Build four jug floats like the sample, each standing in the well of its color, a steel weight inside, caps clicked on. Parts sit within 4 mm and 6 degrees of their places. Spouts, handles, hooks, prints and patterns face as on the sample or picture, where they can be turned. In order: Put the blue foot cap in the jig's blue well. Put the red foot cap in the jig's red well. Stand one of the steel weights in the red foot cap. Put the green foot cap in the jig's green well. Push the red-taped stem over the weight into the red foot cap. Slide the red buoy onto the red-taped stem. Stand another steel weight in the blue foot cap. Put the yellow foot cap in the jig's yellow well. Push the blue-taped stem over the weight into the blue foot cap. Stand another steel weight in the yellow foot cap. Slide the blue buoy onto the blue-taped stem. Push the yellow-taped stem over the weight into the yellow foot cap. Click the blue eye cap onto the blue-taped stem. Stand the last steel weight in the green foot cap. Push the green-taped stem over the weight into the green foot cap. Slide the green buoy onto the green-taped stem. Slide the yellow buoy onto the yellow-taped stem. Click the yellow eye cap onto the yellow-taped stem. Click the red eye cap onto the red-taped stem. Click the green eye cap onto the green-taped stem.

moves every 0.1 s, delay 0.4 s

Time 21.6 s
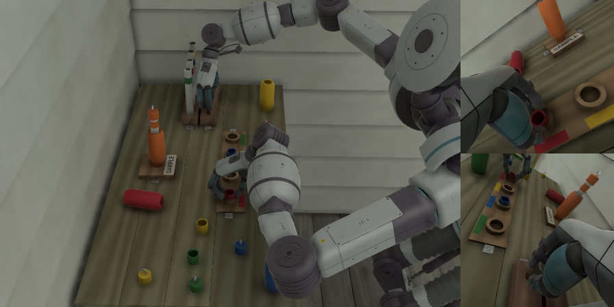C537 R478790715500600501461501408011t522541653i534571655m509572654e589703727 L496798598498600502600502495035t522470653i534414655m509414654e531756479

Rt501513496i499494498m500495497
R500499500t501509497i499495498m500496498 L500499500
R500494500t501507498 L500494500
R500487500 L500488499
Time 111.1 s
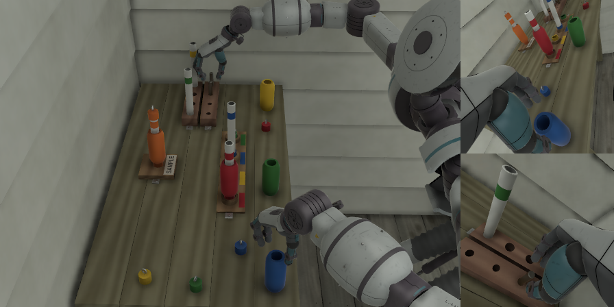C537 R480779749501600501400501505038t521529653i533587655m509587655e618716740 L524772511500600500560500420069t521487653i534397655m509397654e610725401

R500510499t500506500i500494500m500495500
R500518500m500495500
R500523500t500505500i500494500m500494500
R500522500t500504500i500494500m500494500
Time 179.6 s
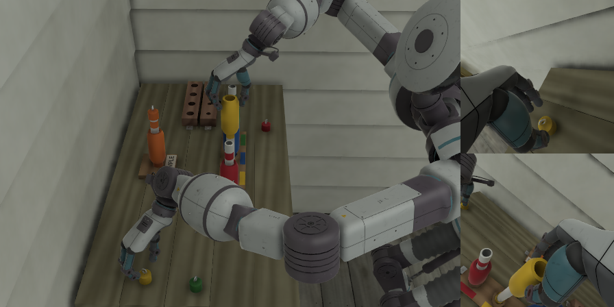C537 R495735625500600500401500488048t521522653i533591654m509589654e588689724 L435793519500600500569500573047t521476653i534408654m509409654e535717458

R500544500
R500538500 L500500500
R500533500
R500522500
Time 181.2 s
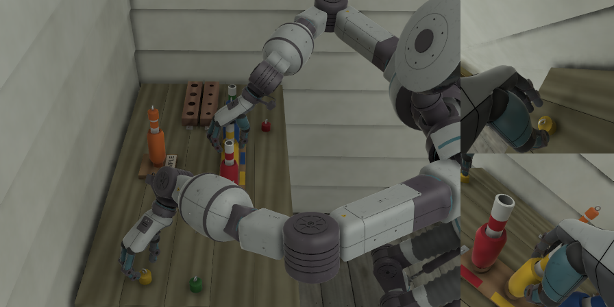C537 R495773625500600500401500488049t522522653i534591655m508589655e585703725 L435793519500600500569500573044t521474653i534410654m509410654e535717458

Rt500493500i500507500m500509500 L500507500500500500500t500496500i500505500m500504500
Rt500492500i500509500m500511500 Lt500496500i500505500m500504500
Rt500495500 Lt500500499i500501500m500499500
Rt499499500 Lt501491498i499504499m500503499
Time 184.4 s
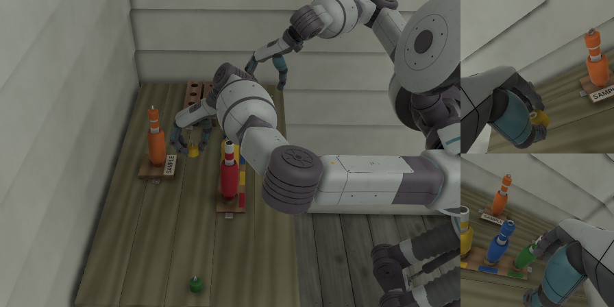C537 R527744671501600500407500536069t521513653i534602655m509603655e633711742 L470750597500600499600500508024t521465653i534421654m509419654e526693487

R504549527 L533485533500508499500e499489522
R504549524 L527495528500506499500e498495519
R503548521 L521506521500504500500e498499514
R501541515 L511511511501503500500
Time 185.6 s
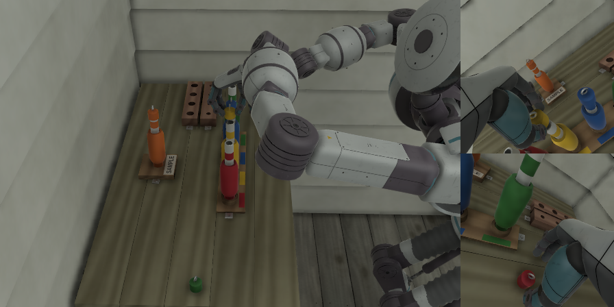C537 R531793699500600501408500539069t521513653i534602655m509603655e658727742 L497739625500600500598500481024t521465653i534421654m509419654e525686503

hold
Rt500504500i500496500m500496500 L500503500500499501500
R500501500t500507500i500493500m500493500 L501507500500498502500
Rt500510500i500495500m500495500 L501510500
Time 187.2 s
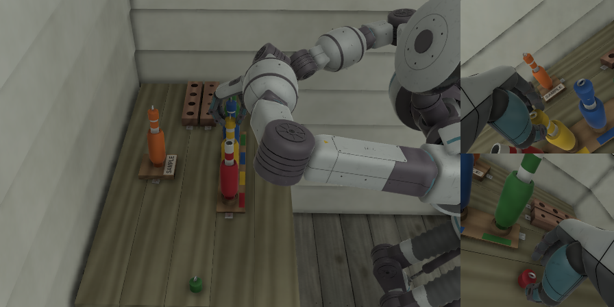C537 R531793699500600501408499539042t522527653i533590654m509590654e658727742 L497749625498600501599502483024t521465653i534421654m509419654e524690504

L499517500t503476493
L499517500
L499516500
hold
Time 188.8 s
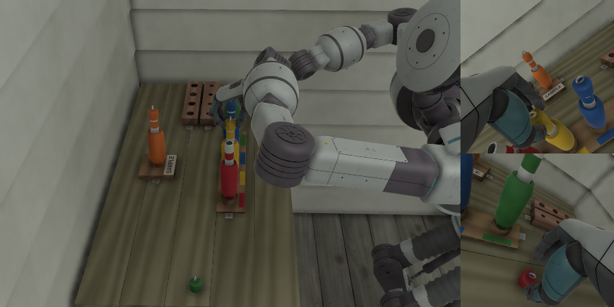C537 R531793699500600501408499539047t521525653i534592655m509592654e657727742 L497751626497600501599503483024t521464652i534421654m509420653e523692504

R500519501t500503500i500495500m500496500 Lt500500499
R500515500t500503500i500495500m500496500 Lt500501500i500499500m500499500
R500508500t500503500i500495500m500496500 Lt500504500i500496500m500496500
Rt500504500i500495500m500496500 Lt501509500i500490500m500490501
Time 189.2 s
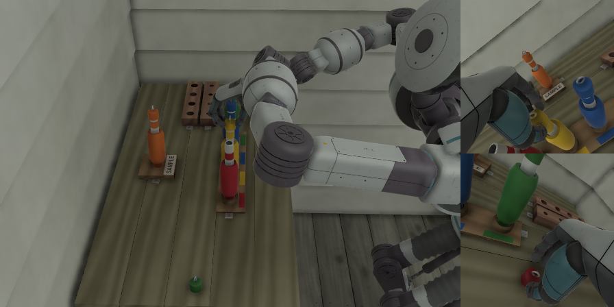C537 R530798699500600501408500539039t522528653i534587655m509588654e657727742 L497750625498600501599502483027t521467653i534419654m509418653e523692504

Rt500504500i500495500m500496500 Lt501508500i500490500m500490501
Rt500499500i500501500m500496500 Li500494500m500495501
Ri500501500m500495500 Lt500501501
Rt500506499i499496499m500499499
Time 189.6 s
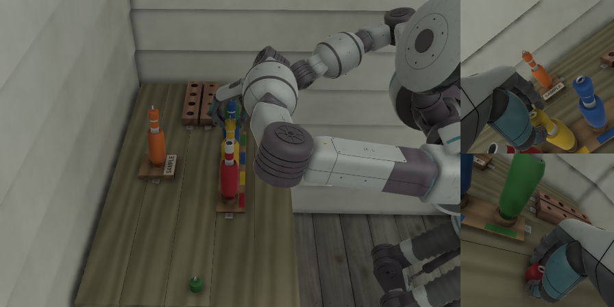C537 R531804699500600501408500539030t522531653i534581655m509583654e656727742 L497751625498600501599502483033t521469652i534416654m509415653e523692504

Rt501517496i499491498m500496498
Rt501518496i499491498m500496498
Rt502517496i499491498m499494498
R501499499t502518495i498490497m499492497
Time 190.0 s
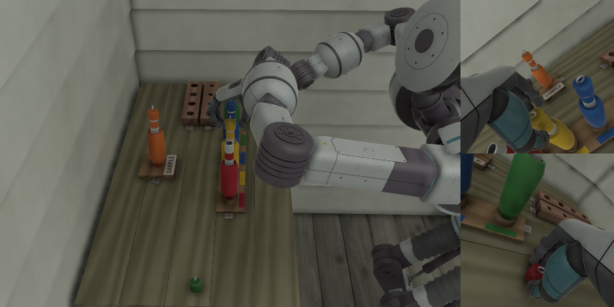C537 R531803699500600501408499539029t521530653i534580655m509579655e656727742 L497751625498600501599502483047t521476653i534409654m509408654e523692504

Rt503519495i498489497m499491497
hold
Rt503519495
Rt503520495
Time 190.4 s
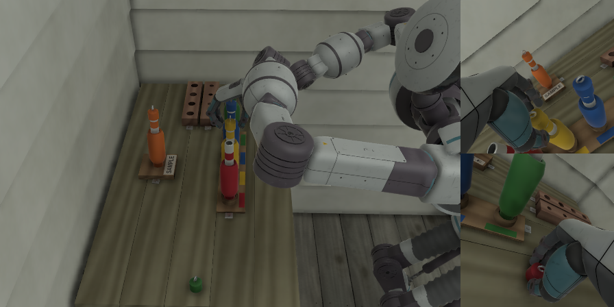C537 R531803699500600501408499539025t521534653i534579655m509580654e656727742 L497751625498600501599502483046t521475653i534409654m509408654e523692504

R500497500t503521494i498488496 L500497500t500501500
R500492500m500491496 L500491500e502493500
R502484494t503522494 L500482500e503488502
R505477483499499500500i499487496 L500474500e504485502
R505472470500497500500t503523493 L500472496e505485497
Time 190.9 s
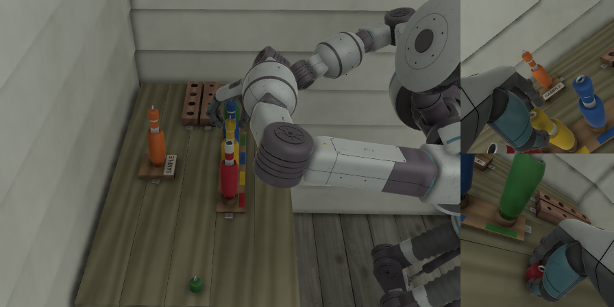C537 R531803699500600501408499539025t521534653i534578655m508580654e656727742 L497751625498600501599502483046t521475653i534409654m509408654e523692504

R505472459500496500500i498487496m500490496 L498478489
R502471453500496500500t504525492i497486495m500489496 L495484476500501500500
R499470451500496499500 L492490462500502500500
R497470450500495499500m499489496 L490496450500503500500e511504450
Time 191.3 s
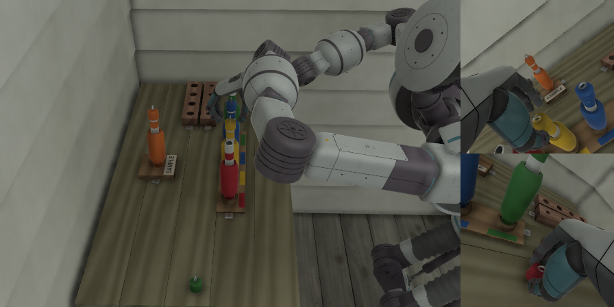C537 R531797696500600501408499538024t521534653i534578655m509580654e657727742 L497744626498600501599502483047t521476653i534409654m509408654e524688504

R497471449500495499500i498486496 L489499444500504499500e515504446
R497471451500495500500 L489499443500504499500e518507443
R496471452499494500500 L489500442500505499500e520512444
R495470452499494500500e453476490 L489500443500505500500e522514446
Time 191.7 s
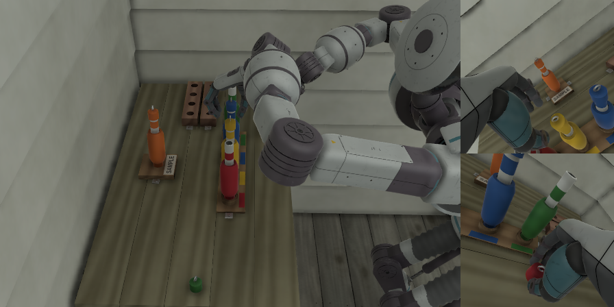C537 R532785678499600501406499533024t521534653i534578655m509580654e647723743 L495737617497600501598503482047t521476653i534409654m509408654e527685495

R495470451500494499500e451474487 L489500443500505500500e524513448
R495471451500494499500 L488501442500505499500e527513450
R494470452500494500500 L488501442500506499500e529512453
R493470452499494500500 L489504443500506500500e530514456
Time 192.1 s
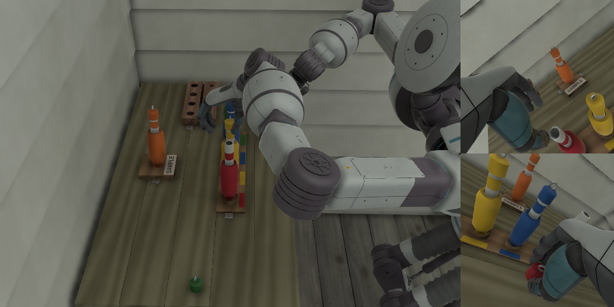C537 R530773658499600501403499526024t521535653i534578655m509580654e629713742 L490736594498600501597502476047t521476653i534409654m509408654e533689471

R492471452499494500500 L490511445499505500500e529519459
R490470453499494500500 L490520447499505499500e528522463
R488470453500494500500 L489527450500506499500e529522465
R485470454500495500500 L490534453500506500500e528523469
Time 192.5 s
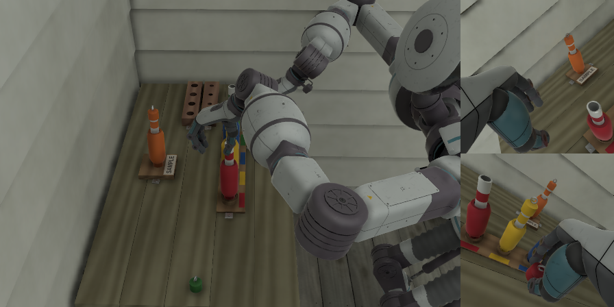C537 R527760638499600501402499518024t521535653i534578655m509580654e608701736 L484736570499600501595502468047t521476653i534409654m509408654e543694450

R482470455500495500500 L491538457500505500500e525522474
R476471460499495500500 L492542460500505500500e524522477
R468474467499495501500 L493544463500505500500e522523480
R461481477499496501500 L493546465500505500500e521521483
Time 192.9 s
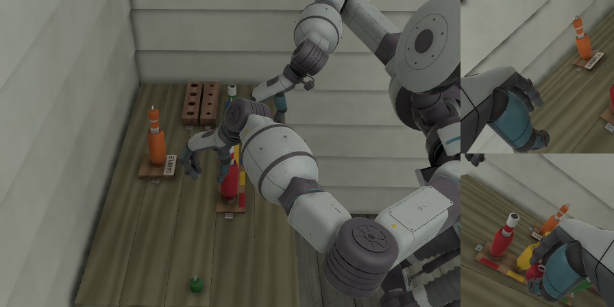C537 R522748618499600500400499509024t521535653i534578655m509580654e590688725 L480744548499600500592501460047t521476653i534409654m509408654e555702434

R457489485499496501500e481496482 L493548466500505499500e518519486
R459498491499497501500e485502487 L493545468500504500500e518516489
R470515497e487512492 L495549469500504500500e516519490
R481517499500499501500 L494541472500503500500e512515492
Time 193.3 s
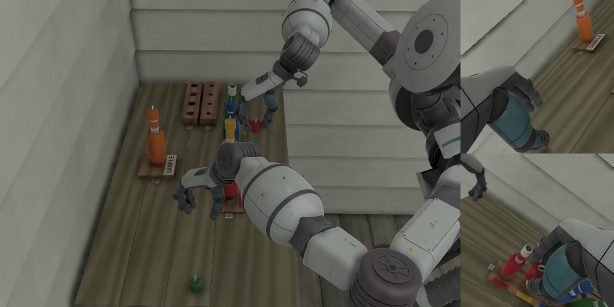C537 R512736601499600500400499502024t521535653i534578655m509580654e576678712 L476760531499600500589501454047t521476653i534409654m509408654e565711424

R492516500t505524493i497485495 L495535477500502500500e508511495
R498510500 L498527484
R500503501 L499517491500501501500
L500510496
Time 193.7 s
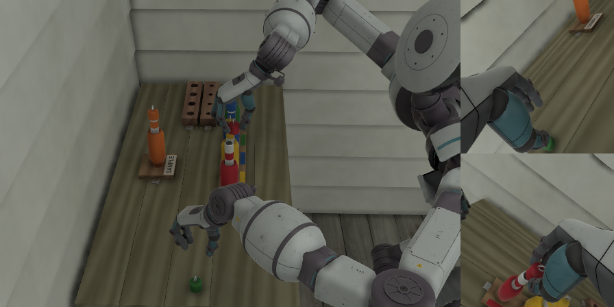C537 R496735597499600499400499498024t521535653i534578655m509580654e569678705 L472780518500600500585500448047t521476653i534409654m509408654e572719418

hold
L500501500
hold
hold
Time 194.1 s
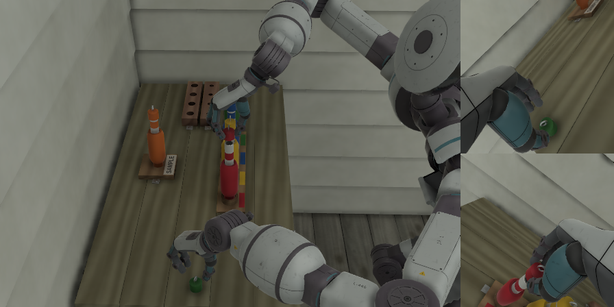C537 R494740597498600500400498498024t522534653i534578655m509579654e567681705 L471792511500600500584500446047t521476653i534409654m509408654e574723416

R500503500499499500500
R500507501498498500500
R500510501498498500500
R500511502498498501500
R500509501
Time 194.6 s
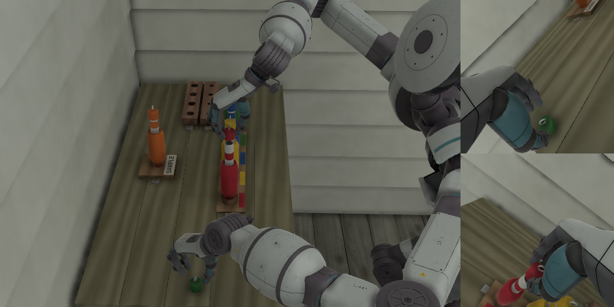C537 R494740597498600499400498498024t522534653i534578655m509579654e567681705 L471793510499600500584501446047t521476653i534409654m509408654e575723416

R500507500
R500506499t503525493m500490496
R500508500
R500510500
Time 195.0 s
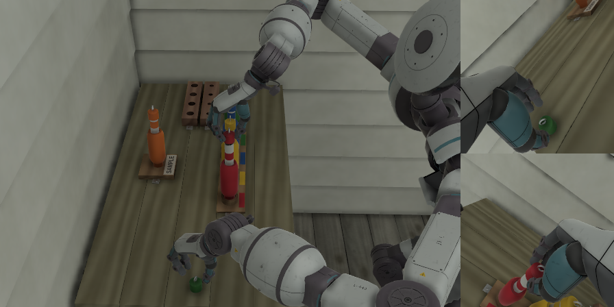C537 R494743597497600497400497495024t522534653i534578655m509579654e568683707 L471793510499600500584501446047t521476653i534409654m509408654e575723416

R500512500
R500513500
R500512500
R500511500e497507500
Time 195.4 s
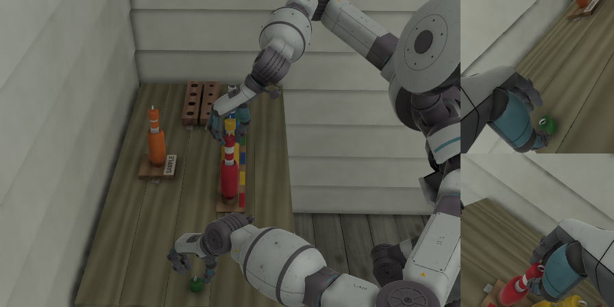C537 R494746597497600497400497495024t522534653i534578655m509579654e568685708 L471793510499600500584501446047t521476653i534409654m509408654e575723416

R500514500e496508499
R500516501t502525492i498486496e497508500
R500518501
hold
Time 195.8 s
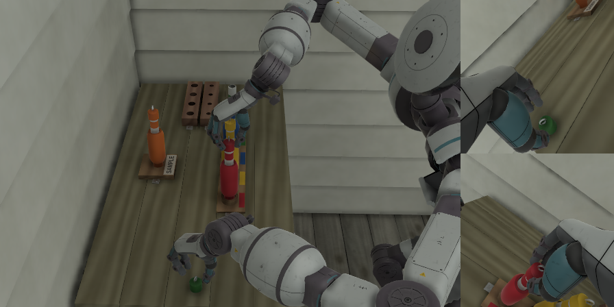C537 R494750597497600496400497495024t522534653i534578655m509579654e568686708 L471793510499600500584501446047t521476653i534409654m509408654e574723416

R499517501501500498500
hold
hold
R500509501t502519495i498490497m499492498 L498506500t500498500m500501501
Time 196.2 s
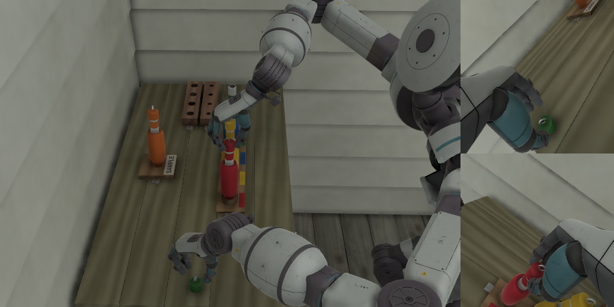C537 R494751597496600496400496495024t521535653i534578655m509579653e567687708 L471792510499600500584501446047t521476653i534409654m509408654e574723416

R500502501t501506499i499496499m500497499 L498511500t500494500i500504501m500504501
R499502500t500499500i500501500m500500499 L498518500m500505500
Rm500501500 L499521500t500495500i500504500m500506499
R500502500i500501500m500501500 L500520500t500496500i500506500m500506500
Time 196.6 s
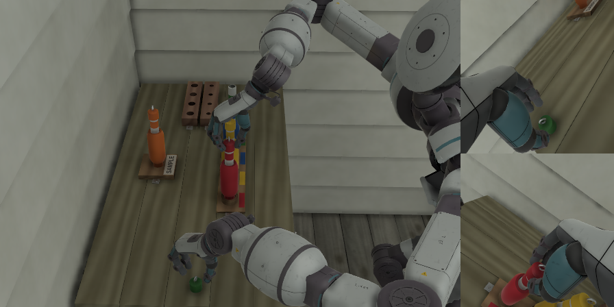C537 R494751597496600497400496495024t521535652i534578655m509579653e567687708 L471792510499600500584501446047t521476653i534409654m509408654e574723416

Rt500500499i500501500m500501500 L500515500t500496500i500506500m500505500
Rt500498500i500503500m500503500 L499508500t500496500i500506500m500505500
Rt500493500i500509499m500508500 L500503500t500496500i500506500m500506500
Rt501489501i500513500m500512501 Lt500501500i500501500m500505500
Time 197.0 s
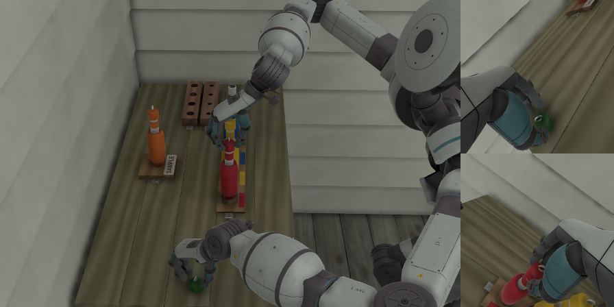C537 R494751597497600497400497495027t521532653i534579655m509581653e567686707 L471799510500600500584500446037t522470653i534412655m509413654e574725417

Rt501493501i500509500m500507501 Lt500495499i499503499m500502499
Rt500498500i500503500 Lt501484496i499507498m500505497
Lt502475492i498511496m499509495
Lt503474492i498512496m499511495
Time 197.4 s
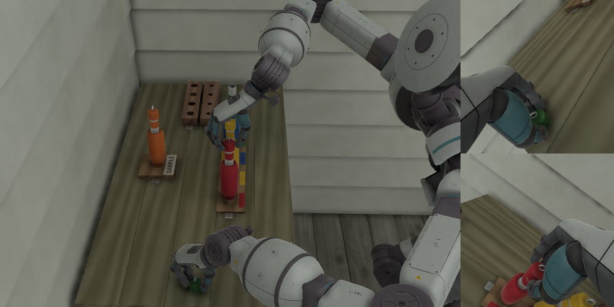C537 R494751597498600497400497495034t521530652i534583655m509584653e567686707 L471803510499600500584501446028t522467654i534419655m509419655e574727417

Rt500501500 Lt503475492i498513496m499512495
R500497500t500496500i500504500m500504500 L500498500
R500491500t500493500i500507500m500507500 L500492501
R500482500e503495501 L498486507i498514496
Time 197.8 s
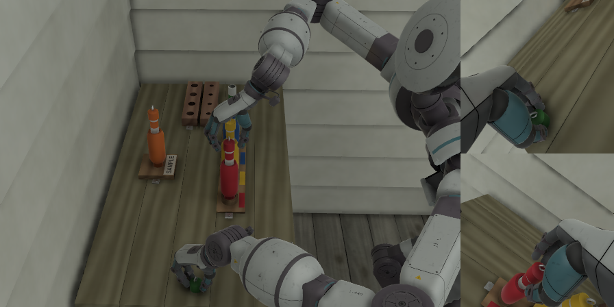C537 R494751597498600497400497495048t521524653i534592654m509592654e567686707 L471803510499600500584501446025t521465653i534420655m509420654e574727417

R501473500e504491500 L495481518500499500500e487492508
R501470505e508489503 L491478531
R502472513e514491510 L487475541499498500500
R505476526500499500500e522499519 L486476547
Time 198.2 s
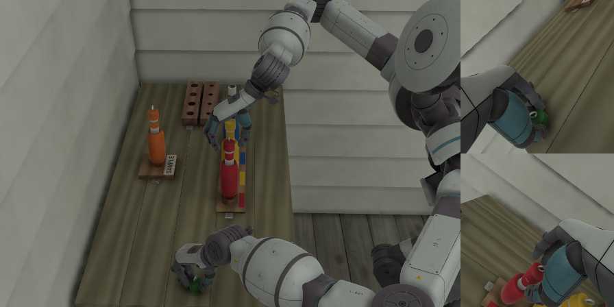C537 R494750597498600497400498495054t521521653i534595654m509595654e567686707 L471802510499600500584501446024t521465653i534420654m509420654e574727417

R508476539 L486476551500497500500
R511475548500498500500 L486477552500497500500
R512476552e542509533 L487477552500497500500e464490533
R512478554501498499500e542513531 L487477551500497501500e467488534
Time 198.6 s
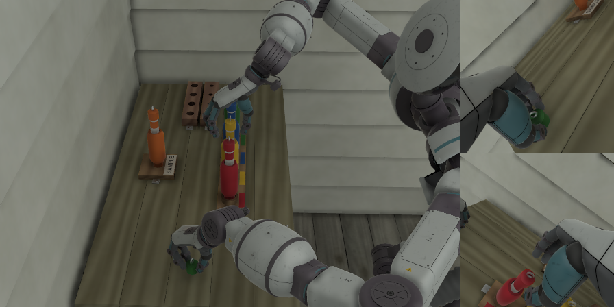C537 R495738599497600497400497495061t521518653i534598654m509598654e571682709 L468793521500600500585500447024t521465653i534420654m509420654e566724422

R511481554501498499500e542515529 L489478551500497501500e469488535
R511483555e542517527 L490478552500496500500e469489537
R512486556500498499500e542519524 L492477552500496500500e471488539
R512489557501498499500e541520522 L494476552500496501500e473488540
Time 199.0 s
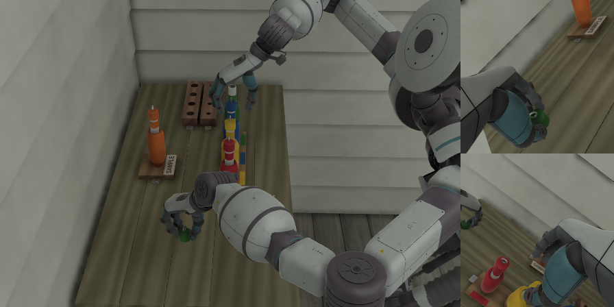C537 R499728617497600497400497492061t521518653i534598654m509598654e586684721 L463783543500600500587500450024t521465653i534420654m509420654e552720435

R512492557501498500500e540522519 L496476552500496501500e476486540
R512495556501498500500e539523517 L499477553500496500500e477486542
R512498557501497499500e538524515 L501477552500496500500e479486542
R512499558 L503477552500496500500e481486543
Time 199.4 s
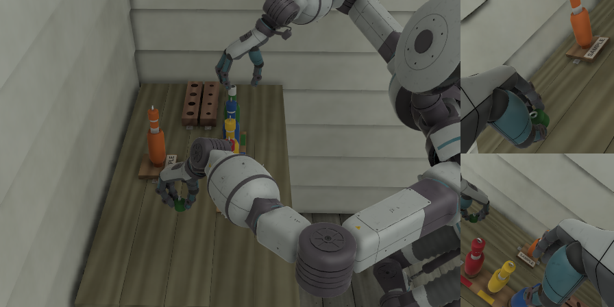C537 R505721640498600498401498490061t521518653i534598654m509598654e604691732 L459774564500600500589500455024t521465653i534420654m509420654e539715451

R512500558501498499500 L504477552500496501500e483485544
R512499557501498500500 L506476552500496501500e485483545
R513500557501498500500 L509476551500496501500e487483546
R512500557501498500500 L511476551500496500500e489484547
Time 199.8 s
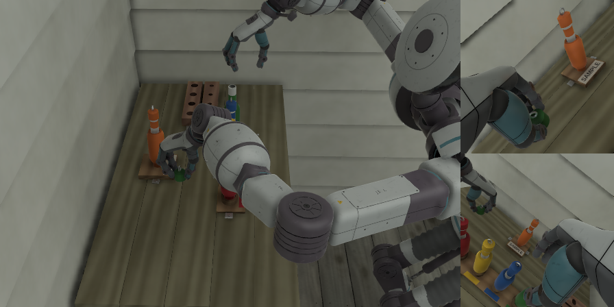C537 R510719664499600499401498486061t521518653i534598654m509598654e621701739 L459764586500600500592500460024t521465653i534420654m509420654e530710468

R512500557501498499500 L513476551500496500500e491484546
R512501557 L515477550500496501500e494483546
R512502556501499500500 L517478550500497501500e496483547
R511502550501499500500 L518477549500497500500e498483548
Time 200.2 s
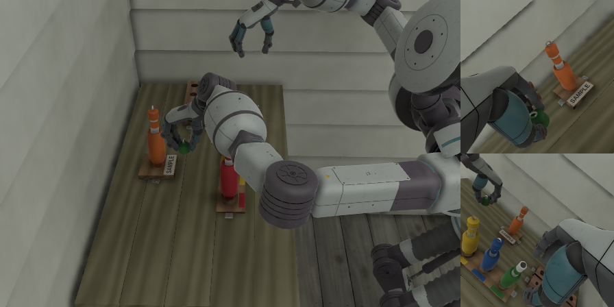C537 R516719687499600500401499483061t521518653i534598654m509598654e635710742 L462755607499600500594501466024t521465653i534420654m509420654e524703487

R509504542 L520478548500496500500e500484548
R505504530500499500500 L522476548500496501500e503482546
R504506518 L525477547500497501500e505482546
R502505509 L526478546500497500500e507484545
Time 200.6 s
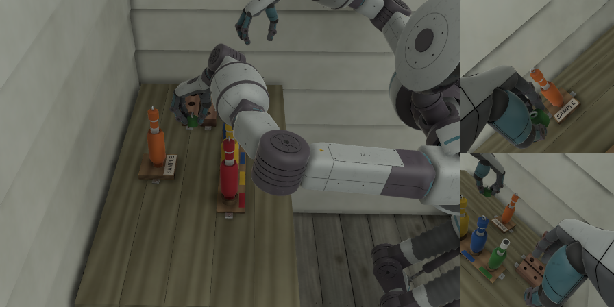C537 R522719711500600500402500481061t521518653i534598654m509598654e645716743 L469745628499600500596501471024t521465653i534420654m509420654e522696506

R501502503 L527479546500497500500e509484547
L527482546500497500500
L529486547500497500500
L528495544
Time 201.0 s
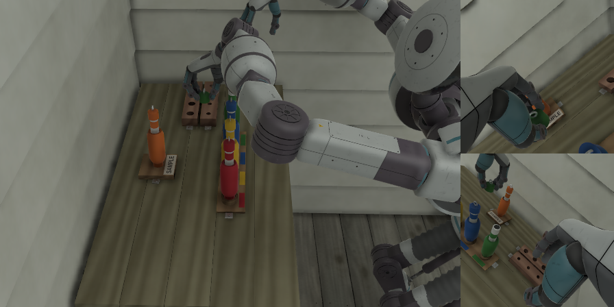C537 R526721724500600500402500480061t521518653i534598654m509598654e649720743 L478736647499600500597501476024t521465653i534420654m509420654e524689526

L525506541500498501500e511500540
L519517531500498501500e508504530
L512524520e504507519
L505524509501499500500
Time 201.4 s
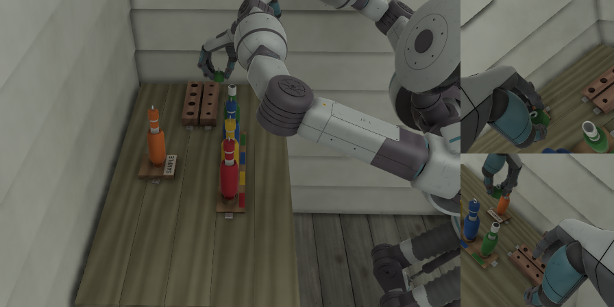C537 R526722725500600500402500480061t521518653i534598654m509598654e650720743 L490728666500600500598500481024t521465653i534420654m509420654e528684545

L502520503
L500512500
L500505500
hold
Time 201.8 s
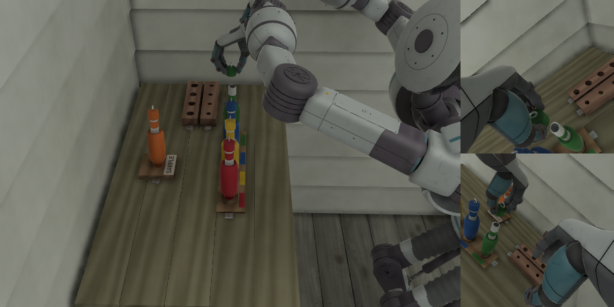C537 R526722726500600500402500480061t521518653i534598654m509598654e650720743 L499734679499600499599501483024t521465653i534420654m509420654e532685558

hold
hold
L500503500
L501507500
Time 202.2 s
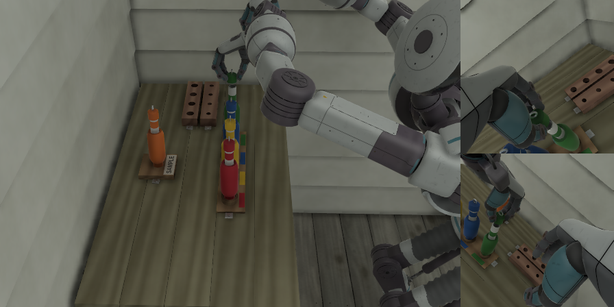C537 R526722725500600500402500480061t521518653i534598654m509598654e650720743 L499739680499600500599501484024t521465653i534420654m509420654e531688559

L501510500501499500500t504476493m500511496
L500511500
L500509500501500500500
L500506500
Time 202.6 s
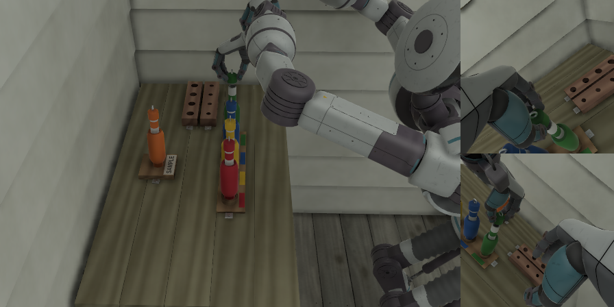C537 R526722725500600500402500480061t521518653i534598654m509598654e650720743 L500740680499600500599501484024t521465653i534420654m509420654e531689559

L500506500
L500508500
L500511500
L500513500e499504501
